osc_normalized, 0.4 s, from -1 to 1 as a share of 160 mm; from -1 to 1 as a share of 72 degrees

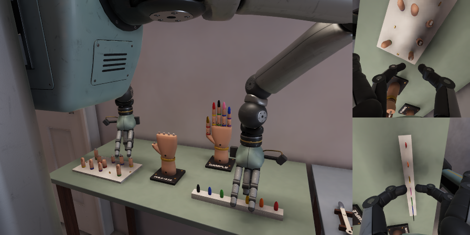R 360 -320 68, -9 0 -100, -100 1 9, 15, tips 0 -18 129, 23 103 129, 0 15 131, -23 102 129. L 447 179 102, -1 -1 -100, 92 40 -2, 26, tips 0 24 145, 23 -102 129, 0 -20 146, -23 -103 129. Base. Camera -251 -394 473, 86 43 -27, 43 -90 -5

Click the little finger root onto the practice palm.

[0.000, 0.000, 0.000, 0.000, 0.000, 0.000, 0.76, 0.000, 0.000, 0.000, 0.000, 0.000, 0.000, 0.000, 0.000, 0.000, 0.000, 0.000, 0.000, -0.007, 0.208, -0.044, -0.001, -0.005, 0.065, 0.58, 0.000, 0.000, 0.000, 0.000, -0.001, 0.006, 0.000, 0.000, 0.000, 0.000, 0.000, 0.000, 0.000, 0.000, 0.000]
